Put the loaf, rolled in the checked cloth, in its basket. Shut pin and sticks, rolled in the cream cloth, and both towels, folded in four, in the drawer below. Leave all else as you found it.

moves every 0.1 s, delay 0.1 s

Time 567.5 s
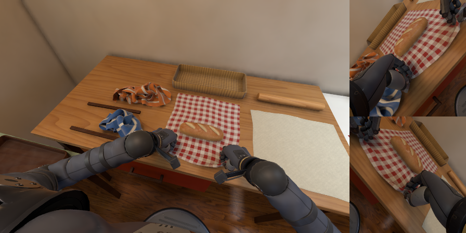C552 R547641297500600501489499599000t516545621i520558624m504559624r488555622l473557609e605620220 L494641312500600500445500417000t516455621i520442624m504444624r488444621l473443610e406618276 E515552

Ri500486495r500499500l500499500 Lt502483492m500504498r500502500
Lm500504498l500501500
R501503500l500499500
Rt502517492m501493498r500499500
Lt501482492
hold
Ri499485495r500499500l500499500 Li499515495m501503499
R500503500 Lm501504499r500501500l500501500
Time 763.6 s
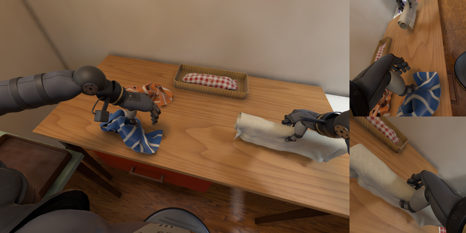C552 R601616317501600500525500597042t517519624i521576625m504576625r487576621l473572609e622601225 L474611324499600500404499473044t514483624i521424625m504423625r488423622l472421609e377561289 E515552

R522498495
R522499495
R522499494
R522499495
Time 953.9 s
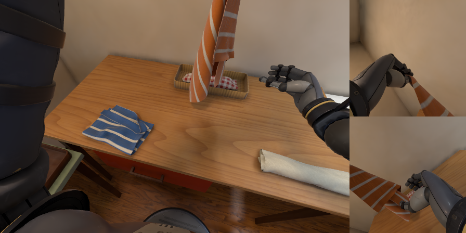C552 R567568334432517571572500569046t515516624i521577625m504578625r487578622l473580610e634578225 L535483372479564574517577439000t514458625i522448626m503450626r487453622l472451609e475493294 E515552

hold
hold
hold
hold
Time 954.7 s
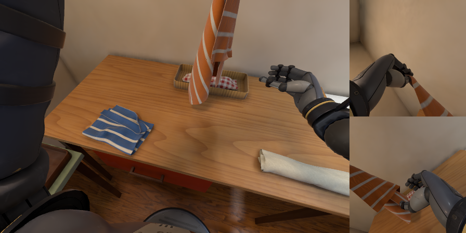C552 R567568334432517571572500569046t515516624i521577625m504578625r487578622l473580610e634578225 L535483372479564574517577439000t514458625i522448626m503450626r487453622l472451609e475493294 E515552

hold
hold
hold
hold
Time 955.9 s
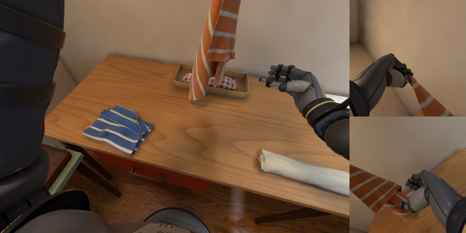C552 R567568334432517571572500569046t515516624i521577625m504578625r487578622l473580610e634578225 L535483372479564574517577439000t514458625i522448626m503450626r487453622l472451609e475493294 E515552

hold
hold
hold
hold
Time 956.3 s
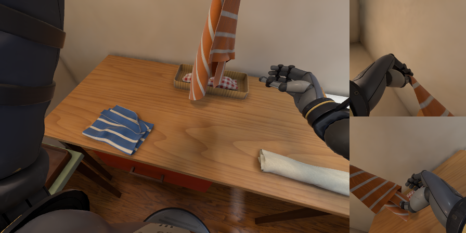C552 R567568334432517571572500569046t515516624i521577625m504578625r488578622l473580610e634578225 L535483372479564574517577439000t514458625i522448626m503450626r487453622l472451609e475493294 E515552

hold
hold
hold
hold
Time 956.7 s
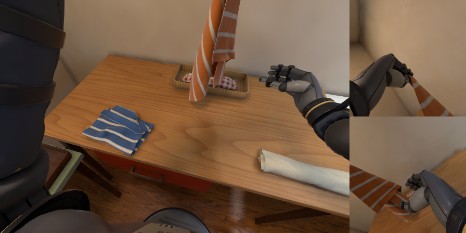C552 R567568334432517571572500569046t515516624i521577625m504578625r487578622l473580610e634578225 L535483372479564574517577439000t514458625i522448626m503450626r487453622l472451609e475493294 E515552

hold
hold
hold
hold
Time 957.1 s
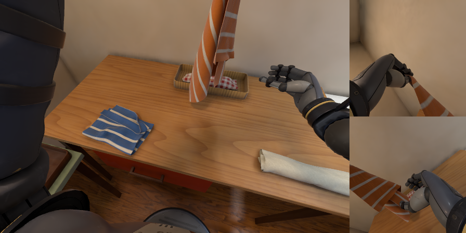C552 R567568334432517571572500569046t515516624i521577625m504578625r487578622l473580610e634578225 L535483372479564574517577439000t514458625i522448626m503450626r487453622l472451609e475493294 E515552

hold
hold
hold
hold
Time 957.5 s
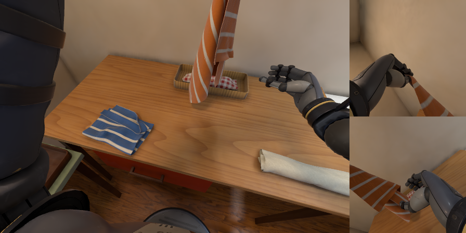C552 R567568334432517571572500569046t515516624i521577625m504578625r487578622l473580610e634578225 L535483372479564574517577439000t514458625i522448626m503450626r487453622l472451609e475493294 E515552

hold
hold
hold
hold
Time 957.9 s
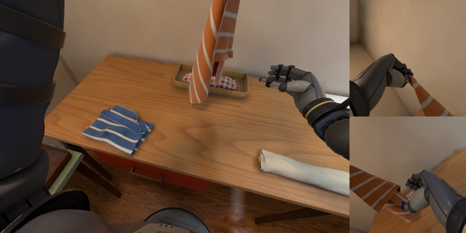C552 R567568334432517571572500569046t515516624i521577625m504578625r487578622l473580610e634578225 L535483372479564574517577439000t514458625i522448626m503450626r487453622l472451609e475493294 E515552

hold
hold
hold
hold
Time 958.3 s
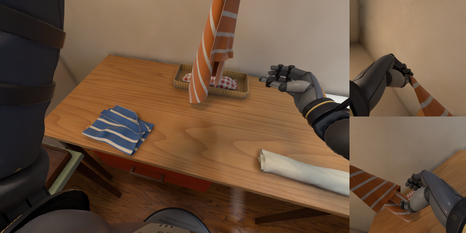C552 R567568334432517571572500569046t515516624i521577625m504578625r487578622l473580610e634578225 L535483372479564574517577439000t514458625i522448626m503450626r487453622l472451609e475493294 E515552

hold
hold
hold
hold
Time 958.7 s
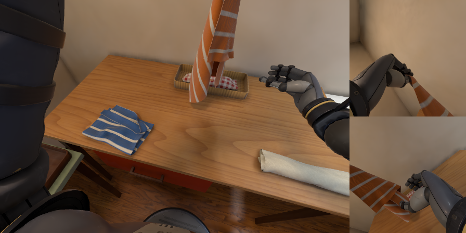C552 R567568334432517571572500569046t515516624i521577625m504578625r487578622l473580610e634578225 L535483372479564574517577439000t514458625i522448626m503450626r487453622l472451609e475493294 E515552

hold
hold
hold
hold
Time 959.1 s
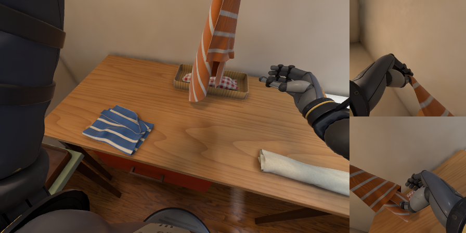C552 R567568334432517571572500569046t515516624i521577625m504578625r487578622l473580610e634578225 L535483372479564574517577439000t514458625i522448626m503450626r487453622l472451609e475493294 E515552

hold
hold
hold
hold
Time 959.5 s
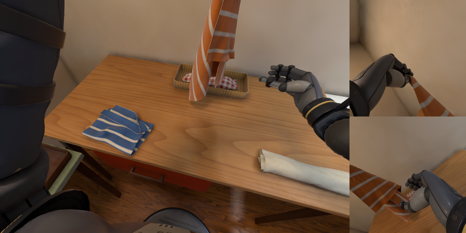C552 R567568334432517571572500569046t515516624i521577625m504578625r487578622l473580610e634578225 L535483372479564574517577439000t514458625i522448626m503450626r487453622l472451609e475493294 E515552

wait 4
R493499498500503500500e498503508
R484498497500505500500t500498500i500502500m500501500r500502500l500501500
R473497495501508500500
R466496495501511500500t500498500i500502500m500502500r500502500l500502500
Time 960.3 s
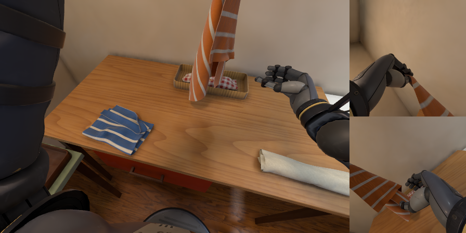C552 R563567333436517575576500565047t515516624i521578625m504578625r487579622l473581610e633580229 L535483372479564574517577439000t514458625i522448626m503450626r487453622l472451609e475493294 E515552

R463496496501513501500e465534558
R463496499500514501500t500498500i500502500m500502500r500502500l500502500e456530563
R465496502501514501500e449525561
R467497505501514500500l500501500
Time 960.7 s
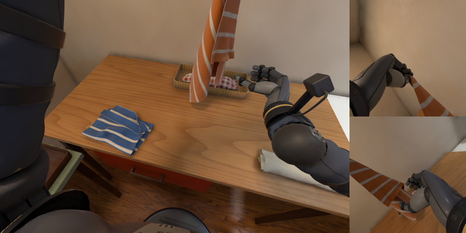C553 R548566332451516586587500550051t515514624i521580625m504580625r487581622l473583610e619594251 L535484372479564574517577439000t514458625i522448626m503450626r487453622l472451609e475493294 E515552

R470498508501514500500m500501500e443517546
R473497510500514500500t500499500i500501500r500501500l500501500e441516537
R476498511500513501500e443515527
R479499512501512501500e450513519
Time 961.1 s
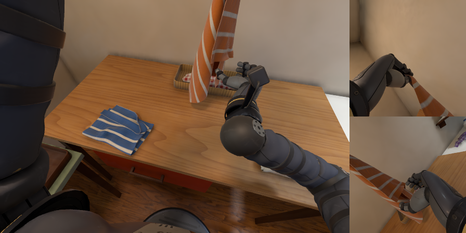C553 R537564336469515594595500531053t515513624i521581625m504581625r487582622l473584610e596602271 L535483372479564574517577439000t514458625i522448626m503450626r487453622l472451609e476493294 E515552

R485500510501510500500e462509512
R490499508500507500500e474505507
R496499504500503500500e487502503
R499500501
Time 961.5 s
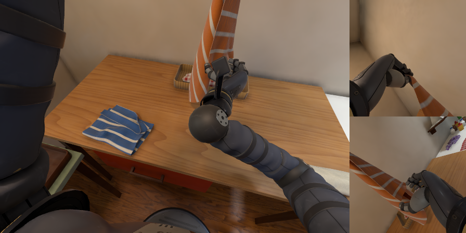C553 R532564340482514597598500519054t515512624i521581625m504581625r487582622l473584610e579605277 L535483372479564574517577439000t514458625i522448626m503450626r487453622l472451609e476493294 E515552

hold
hold
hold
hold
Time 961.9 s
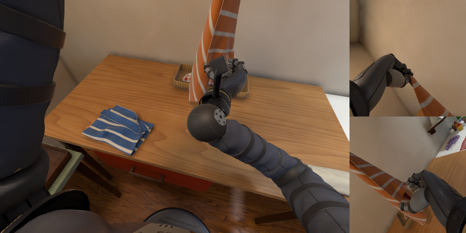C552 R532564340482514597598500519054t515512624i521581625m504581625r487582622l473584610e578606277 L535483372479564574517577439000t514458625i522448626m503450626r487453622l472451609e476493294 E515552

hold
hold
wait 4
R498500502t500499500m500501500
R496501506i500501500m500502500r500501500l500501500
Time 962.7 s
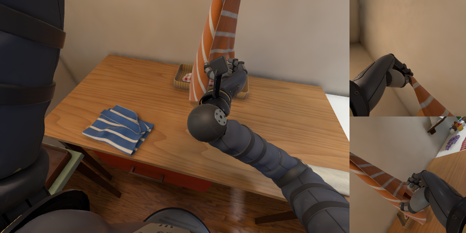C552 R532564340482514597598500519054t515512624i521582625m504581625r487582622l473584610e578606277 L535483372479564574517577439000t514458625i522448626m503450626r487453622l472451609e476493294 E515552

R493502510t500499500
R492502513r500501500
R494502515
R498502516i500499500m500499500r500499500l500499500
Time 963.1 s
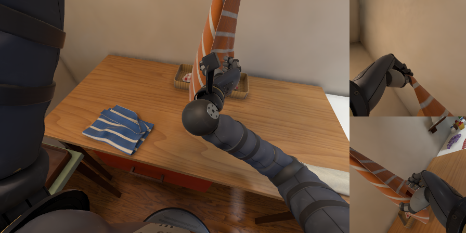C552 R529565345482514597598500519056t515511624i521582625m504583625r487583622l473585609e575605278 L535483372479564574517577439000t514458625i522448626m503450626r487453622l472451609e476493294 E515552

R501502517e501496502
R503502517t500501500m501500500l500498500e502496502
R504502517t501506500i500497500m500499500r500499500e502496502
R503501516t500502500i500499500m500498500r500499500e502497502
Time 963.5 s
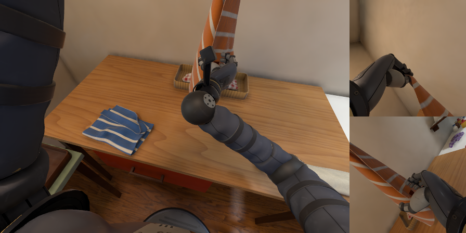C552 R529566352482514597598500519055t515512624i521581625m504582625r487582622l473583610e575604279 L535483372479564574517577439000t514458625i522448626m503450626r487453622l472451609e475493294 E515552

R503500512t500507500i500496500
R502501508t500499500i500501500
R501500504t500498500i500501500
hold
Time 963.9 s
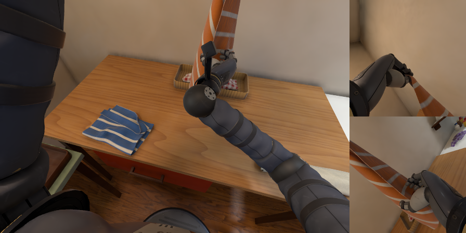C553 R530566357482514597598500519049t515516624i521579625m504580625r487581622l473583610e576603280 L535483372479564574517577439000t514458625i522448626m503450626r487453622l472451609e475493294 E515552

R500500500
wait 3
R500500502t500505500i500495500m500495500r500495500l500496500
R499501504t500509500i500491500m500491500r500491500l500492500
R499500504t500512500i500488500m500488500r500488500l500490500
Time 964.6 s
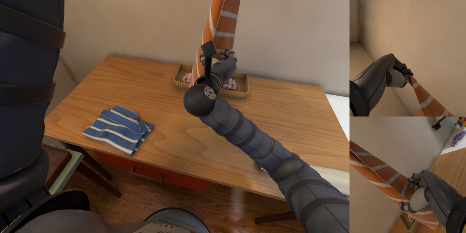C552 R531566358482514597598500519050t515514624i521579625m504579625r487580622l473582610e575603280 L535483372479564574517577439000t514458625i522448626m503450626r487453622l472451609e475493294 E515552

Rt500511500i500488500m500488500r500488500l500490500
Rt500501500i500499500m500499500r500494500
Rt501510498i500495499m500497499r500494500l500493500
Rt500504500i500497500m500497500r500498500l500496500
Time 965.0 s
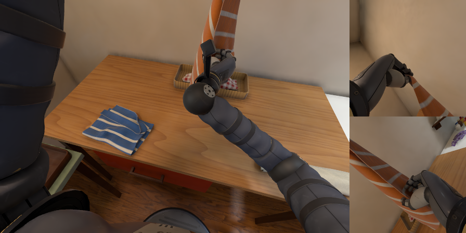C553 R530566359482514597598500519025t515526625i521567625m504567625r487566622l473570610e575603280 L535483372479564574517577439000t514458625i522448626m503450626r487453622l472451609e476493294 E515552

Rr500498500
Rt500505499i500497500m500499500r500497500l500497500
Rt501517494i499491497m500495498r500495500l500495500
Rt500499500i500500501m500499500r500501500l500501500
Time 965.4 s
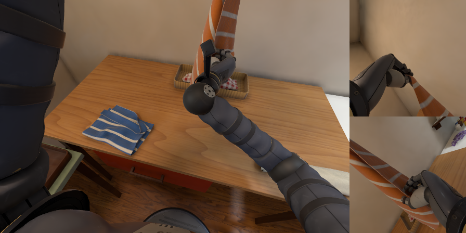C552 R530566359482514597598500519017t515531624i521563625m504564625r487563622l473565610e575603280 L535483372479564574517577439000t514458625i522448626m503450626r487453622l472451609e475493294 E515552

Rt499497502i500499501m500497501r500496500l500496500
Rt499495503i500499501m500497501r500494500l500494500
Rt500501501i500495500m500496500r500494500
Rt500504500i500495500m500495500r500494500l500494499
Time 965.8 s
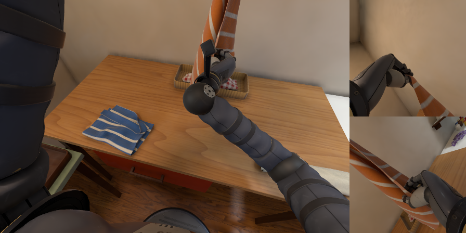C552 R530566359482514597598500519011t515534624i521560625m504561625r487558622l473560610e575603280 L535483372479564574517577439000t514458625i522448626m503450626r487453622l472451609e475493294 E515552

Rt500504500i500495500m500495500r500494500l500494499
Rt500504500i500494500m500495500r500494500l500495500
Rt500504500i500494500m500495500r500494499l500496500
Rt500504500i500494499m500495500l500496500
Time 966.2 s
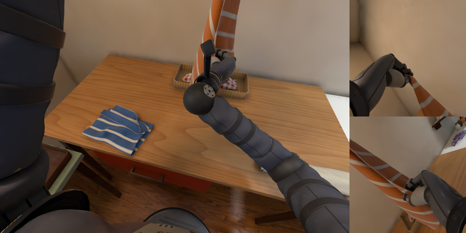C552 R530566359482514597598500519001t515538624i521554626m504554625r487551622l473553609e575603280 L535483372479564574517577439000t514458625i522448626m503450626r487453622l472451609e475493294 E515552

Rt500506500i500494498m500495500
Rt500507499m500494499
Rt501509497i499494498m500498499
Rt502520492i498488495m501495497
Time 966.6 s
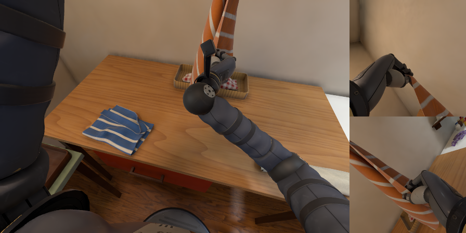C552 R530566359482514597598500519000t515538626i522552626m504550626r487547621l473549609e575603280 L535483372479564574517577439000t514458625i522448626m503450626r487453622l472451609e475493294 E515552

Rt503530486i498482492m501493495
Rt504532485i498481492m501492496
hold
hold
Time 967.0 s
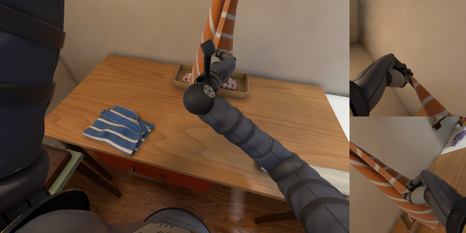C552 R530566359482514597598500519000t515540625i521551626m504549625r487547621l473549609e575603280 L535483372479564574517577439000t514458625i522448626m503450626r487453622l472451609e475493294 E515552

hold
Rm500493496
hold
hold
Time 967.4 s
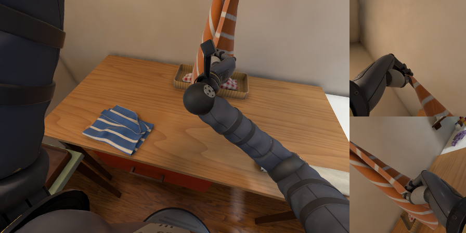C552 R530566359482514597598500519000t516540625i522550626m504548625r487547621l473549609e575603280 L535483372479564574517577439000t514458625i522448626m503450626r487453622l472451609e475493294 E515552

hold
hold
hold
hold
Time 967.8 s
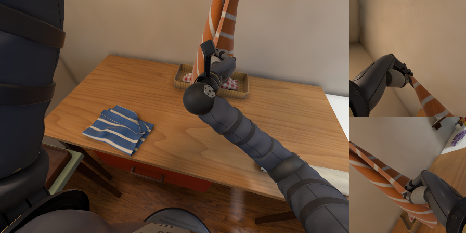C552 R530566359482514597598500519000t516540625i522550626m504547624r487547621l473549609e575603280 L535483372479564574517577439000t514458625i522448626m503450626r487453622l472451609e475493294 E515552

hold
hold
hold
hold
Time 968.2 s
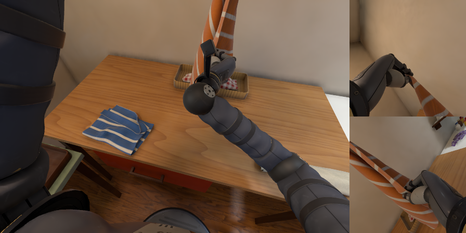C552 R530566359482514597598500519000t516540625i522550626m504547624r487547621l473549609e575603280 L535483372479564574517577439000t514458625i522448626m503450626r487453622l472451609e475493294 E515552

hold
hold
hold
hold
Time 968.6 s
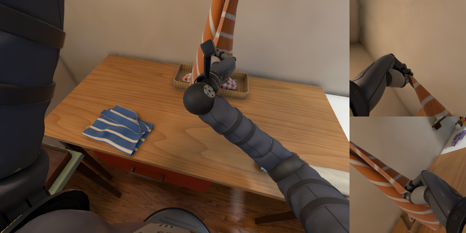C552 R530566359482514597598500519000t516540625i522550626m504547624r487547621l473549609e575603280 L535483372479564574517577439000t514458625i522448626m503450626r487453622l472451609e475493294 E515552

R504499499500498500500 L499500500499501500500
R510497498500496500500 L499500501e497503505
R517495498499493500500 L498499501499502500500e494503507
R522494498498491500500 L497500502499503500500e490502507
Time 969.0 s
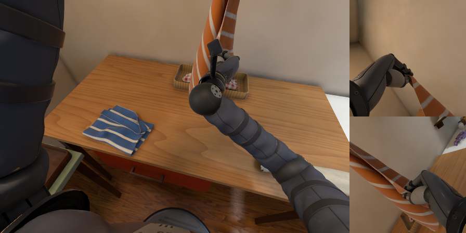C552 R533566358478514596597500523000t516540625i522550626m504547624r487547621l473549609e578603279 L535484372480564574517576438000t514458625i522448626m503450626r487453622l472451609e475493295 E515552

R524493497498489499500 L496499502499504500500e488501507
R524492497498488499500 L496499501499504500500e488502508
R524491497498488499500 L495499502499504500500e488502508
R524490498499488499500 L494500502499504499500e487502508
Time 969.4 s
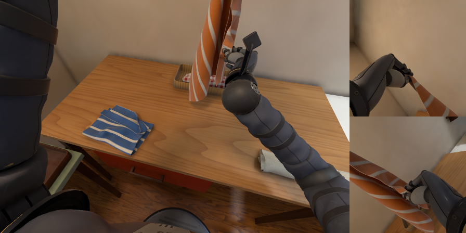C552 R542563357463518591592500538000t515541625i522550626m504547624r487547621l473549609e591602273 L534483373484566574513575436000t514458625i522448626m503450626r487453622l472451609e470494298 E515552

R523490499499487499500 L494500503499504499500
R522490499498487499500e534485481 L494500503499504500500
R521490500497488499500e531482483 L494500502499504500500
R520489500496489498500e528480486 L493500502499504500500
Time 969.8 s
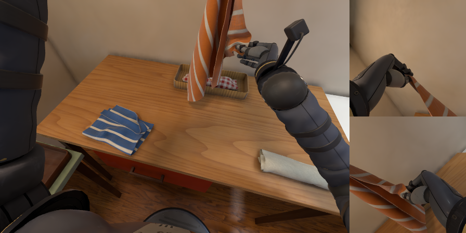C553 R551559356447520582584500554000t515541625i522551626m504547624r487547621l473549609e606598265 L531484375489567574509574434000t514458625i522448626m503450626r487453622l472451609e465494301 E515552

R519489501494490498500 L492500503499504500500
R519489501493491497500 L491501504499504500500
R519488502493491496500 L491502504499504500500
R518488502492491496500 L491502504498505500500
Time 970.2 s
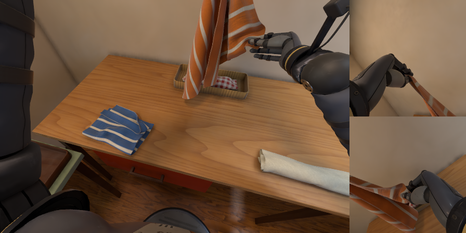C552 R559554356437529572575502566000t515541625i522551626m504547624r487547621l473549609e616589260 L528484376493568573506574432000t514458625i522448626m503450626r487453622l472451609e459494303 E515552

R518487503492491496500 L490502504498505500500
R516488503493490496500 L490503504499505500500
R515488504493490496500 L490503505499504500500
R515487504492491496500 L490503505499504500500
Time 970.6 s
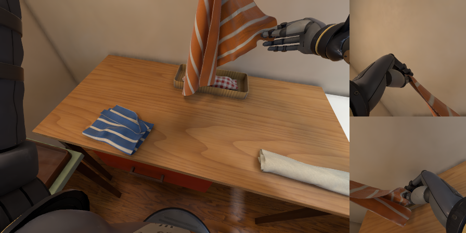C552 R566550357429540558565505575000t515542625i522551626m504547624r487547621l473549609e622579259 L524485378499569572501572431000t514458625i522448626m503450626r487453622l472451609e452495305 E515552

R514487504492491497500 L490503504499505500500
R513487504493491497500 L490503504499505500500
R510487504494491496500 L490503504499504499500
R509487504495493494500 L491503504499504499500
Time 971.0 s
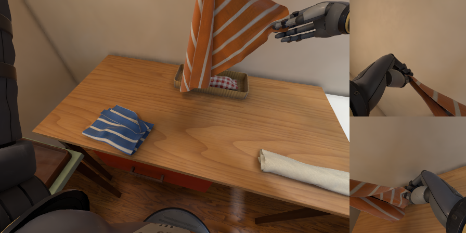C552 R572544358425549544555511583000t515542624i523551626m504547624r487547621l473549609e623571261 L521486380503570571496571430000t514458625i522448626m503450626r487453622l472451609e445497307 E515552

R508487504498496492500 L492504504498504500500
R507487503502499490500 L491504504498504501500
R506487503504500488500 L492504503498504501500
R506487503504500488500 L492504503499504500500e488502500
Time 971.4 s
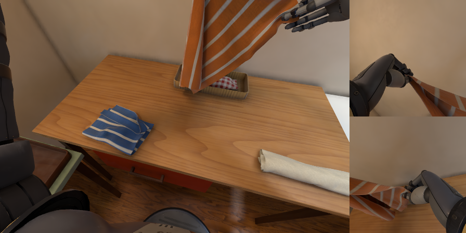C553 R575539360429559539552505585000t515542624i523551626m504547624r487547621l473549609e622565264 L517488381507572569492569428000t514458625i522448626m503450626r487453622l472451609e439499308 E515552

R505487503504500488500 L492504503499504500500
R505487503504500488500 L492504503498504500500
R505487503504500488500 L493505504498504500500
R505487503505500489500e500488501 L493506504498504500500
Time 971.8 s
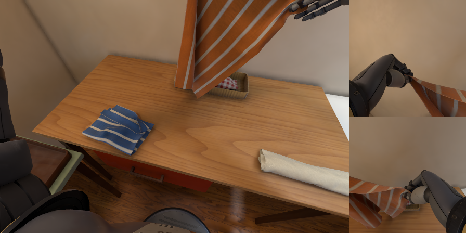C552 R578534361441568543551491585000t515542624i523551626m504547624r487547621l473549609e622559266 L514490383511574567488568427000t514458625i522448626m503450626r487453622l472451609e434501309 E515552

R504487503505500489500e500487501 L493506504498504500500
R504487502504501488500 L493505503499504501500
R503487502504500488500 L493506503499504501500
R502487503504500489500 L493506503498504500500
